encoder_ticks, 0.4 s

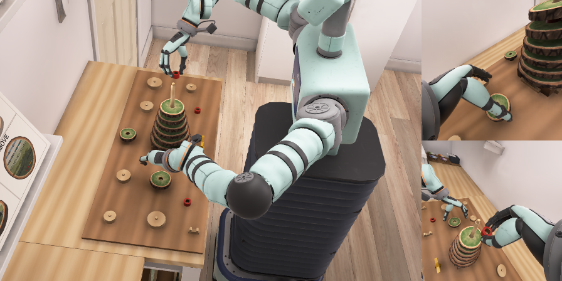R joints 87 56 -57 116 101 -73 79, 454 -10 286, -18 31 -93, 86 51 0, 18, tips 13 24 104, 20 55 105, 5 54 105. L joints 79 79 -97 122 46 -30 100, 461 182 88, -7 -40 -91, -99 17 0, 81, tips 13 10 104, 18 -88 105, 4 -88 106. Torso joints 242. Base. Camera 347 1019 1083, -2 -69 -72, -99 -8 10
3039,2681,1395,3365,3198,1216,2944,18,13,24,104,20,55,105,5,54,105,2951,2943,949,3436,2575,1707,3182,81,13,10,104,18,-88,105,4,-88,106,242,0,0,2048

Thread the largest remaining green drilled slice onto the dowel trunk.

3078,2633,1385,3308,3199,1202,2959,17,13,25,104,20,53,105,5,54,106,2894,2941,958,3420,2476,1715,3246,81,13,10,103,17,-88,105,4,-88,105,240,0,0,2048
